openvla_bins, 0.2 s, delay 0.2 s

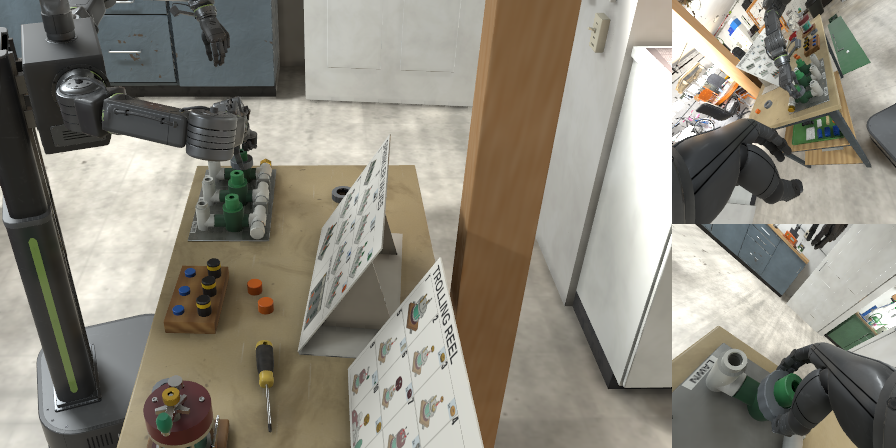R -251 -168 1889, -1 83 56, 13 -55 82, 48, tips 0 10 103, 23 68 105, 10 72 105, -9 34 51, -18 34 46. L -350 -471 2088, 0 82 57, -58 -46 67, 31, tips 13 -17 105, 20 -61 105, 6 -61 105, -9 -34 55, -18 -32 50. Base. Camera 995, 1 -83 -56

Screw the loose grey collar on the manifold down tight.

128 128 128 128 128 128 109 130 128 127 128 128 128 128 127 128 128 129 127 128 128 127 128 128 128 128 128 128 99 128 128 128 128 128 128 128 128 128 128 128 128 128 128 128 128 128 128
